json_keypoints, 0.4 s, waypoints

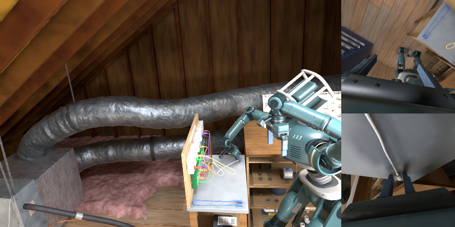R 254 -449 16, -52 -22 -83, 39 -92 0, 25. L 331 251 448, 0 0 -100, 0 -100 0, 110. Base. Camera 886 1316 1038, -10 -94 -32, -98 14 -11
{"right": {"points": [316.5, -422.7, 114.6, 245.4, -428.6, 15.5, 262.8, -469.6, 15.6]}, "left": {"points": [330.9, 250.6, 568.3, 331.0, 185.5, 448.3, 330.9, 315.5, 448.2]}, "base": [0.0, 0.0, 0.000]}

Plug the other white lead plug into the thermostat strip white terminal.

{"right": {"points": [316.4, -422.8, 113.6, 250.2, -439.9, 14.5, 258.0, -458.4, 14.5]}, "left": {"points": [331.0, 250.4, 568.2, 331.1, 185.3, 448.3, 331.0, 315.3, 448.2]}}
